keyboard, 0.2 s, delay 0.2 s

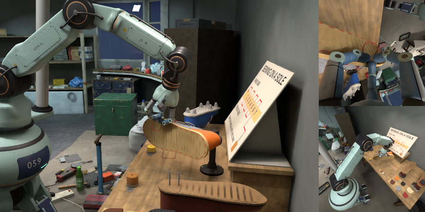R -6 299 1008, -28 91 31, -68 -42 61, 8, tips 0 -13 132, 10 6 132, -10 6 132. Base. Camera 505, 0 23 97, 100 0 0

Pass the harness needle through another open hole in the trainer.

> d1 r2 z6 middle -1 0 0
